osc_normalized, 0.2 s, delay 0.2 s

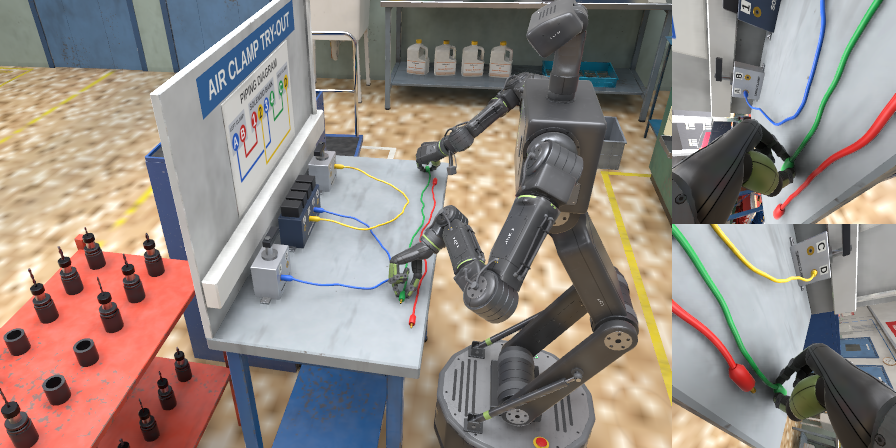R 361 -406 17, 2 -58 -82, 100 1 1, 2, tips 13 33 124, 20 57 126, 6 44 72, -10 40 64, -21 40 58. L 357 268 14, 1 58 -82, -100 2 0, 2, tips 15 -34 124, 16 -58 125, 6 -44 72, -10 -40 64, -21 -40 57. Base. Camera 222 1417 996, 21 -81 -55, -97 -23 -4

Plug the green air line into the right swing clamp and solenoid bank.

[0.003, 0.014, 0.119, 0.000, 0.000, 0.000, 1.00, 0.000, -0.047, 0.030, -0.011, 0.036, 0.034, 0.000, 0.000, -0.010, 0.000, 0.000, -0.009, -0.002, -0.001, -0.010, 0.002, -0.020, 0.114, 0.000, 0.000, 0.000, 0.99, -0.012, 0.068, 0.042, -0.015, -0.062, 0.048, 0.000, -0.001, -0.009, 0.000, 0.000, -0.009, 0.000, 0.000, 0.000, 0.000, 0.000, 0.000]
